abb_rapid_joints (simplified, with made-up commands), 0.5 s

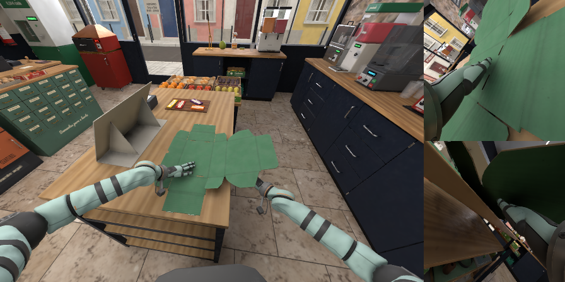R joints 12 42 -33 97 29 -3 11, 495 -175 827, 55 36 -76, 63 41 65, 24, tips 47 87 63, 22 119 82, 3 128 87. L joints 45 48 -58 95 66 -39 16, 508 114 831, 11 -12 -99, -66 74 -17, 29, tips 47 -87 62, 22 -123 78, 3 -133 80. Torso joints 282. Base. Camera 122 -6 1417, 74 -5 -67, -6 -100 0
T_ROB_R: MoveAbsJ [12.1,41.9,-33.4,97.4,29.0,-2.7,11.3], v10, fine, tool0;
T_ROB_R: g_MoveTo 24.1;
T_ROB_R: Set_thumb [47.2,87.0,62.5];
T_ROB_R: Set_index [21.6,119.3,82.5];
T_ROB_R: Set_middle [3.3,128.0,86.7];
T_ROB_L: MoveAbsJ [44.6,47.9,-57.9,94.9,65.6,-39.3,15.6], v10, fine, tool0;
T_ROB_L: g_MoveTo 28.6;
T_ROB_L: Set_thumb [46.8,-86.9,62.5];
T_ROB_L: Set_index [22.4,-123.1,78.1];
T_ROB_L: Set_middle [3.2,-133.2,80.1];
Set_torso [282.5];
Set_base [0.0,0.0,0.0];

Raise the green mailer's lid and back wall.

T_ROB_R: MoveAbsJ [13.9,35.3,-28.4,107.8,31.5,-29.6,19.1], v150, fine, tool0;
T_ROB_R: g_MoveTo 25.4;
T_ROB_R: Set_thumb [47.0,87.0,62.6];
T_ROB_R: Set_index [23.5,121.3,80.2];
T_ROB_R: Set_middle [3.9,129.2,85.3];
T_ROB_L: MoveAbsJ [45.5,47.4,-58.8,93.9,66.8,-41.0,15.9], v10, fine, tool0;
T_ROB_L: g_MoveTo 12.2;
T_ROB_L: Set_thumb [46.9,-86.9,62.5];
T_ROB_L: Set_index [23.0,-115.7,86.2];
T_ROB_L: Set_middle [4.4,-120.6,93.8];
Set_base [0.1,0.2,0.0];
